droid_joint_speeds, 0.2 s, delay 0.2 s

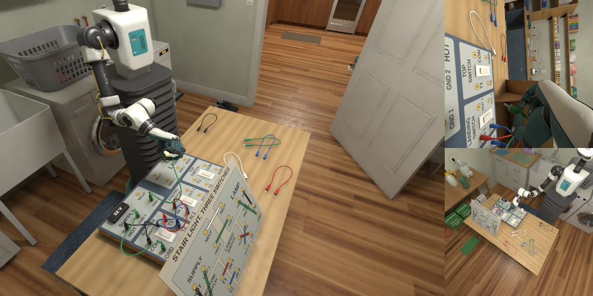R joints 17 12 109 20 -64 -57, 584 -284 172, 60 -36 -71, 64 76 16, 0, tips 18 36 105, 19 57 108, 6 45 63, -10 43 56, -22 41 51. Torso joints 445. Base. Camera 1116 -679 830, -45 58 -67, 77 63 3

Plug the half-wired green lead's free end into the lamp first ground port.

[-0.34, 0.09, -0.17, 0.11, 0.65, -0.64, 1.00, 0.000, 0.000, 0.000, 0.000, 0.000, 0.000, 0.000, 0.000, 0.000, 0.000, 0.000, 0.000, 0.000, 0.000, 0.000, 0.000, 0.000, 0.000, 0.00]
